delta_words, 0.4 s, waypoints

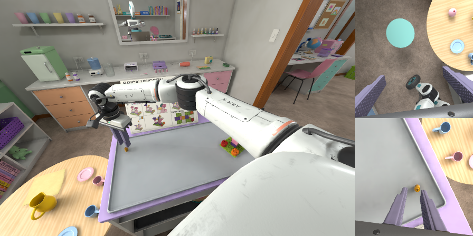R -250 458 359, 1 100 -1, -93 1 36, 30. L -510 351 -239, 0 100 0, -7 0 100, 128. Base. Head -37 40. Camera 531, 0 65 76, 100 0 0

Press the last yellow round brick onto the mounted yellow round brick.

R left 7 down 10 away 3 tipaway 1 tipleft 1 L right 0 tipaway 0 B500500500 E501500
